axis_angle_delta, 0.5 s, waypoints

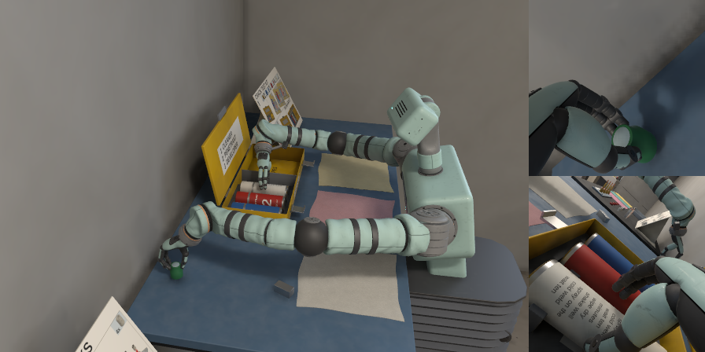R 595 -209 62, -12 25 -96, 2 97 25, 58, tips 13 4 105, 17 75 105, 4 75 106. L 772 270 49, 0 0 -100, -100 -8 0, 21, tips 13 -19 104, 17 -53 105, 3 -53 106. Base. Camera 353 1289 946, 14 -86 -49, -98 -17 2

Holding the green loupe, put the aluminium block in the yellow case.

right position: -3.8 4.9 5.7; rotation: -0.56 -0.16 -0.82 6.4; gripper: 5.8; thumb: 0.0 0.0 0.0; index: 0.0 0.1 0.0; middle: 0.0 0.0 0.0
left position: -0.6 0.3 3.1; rotation: 0.85 -0.52 -0.03 0.5; gripper: 0.7; thumb: 0.1 -1.5 -0.4; index: 0.0 1.0 -0.3; middle: 0.0 0.5 -0.2
base: 0.0 0.1 0.1
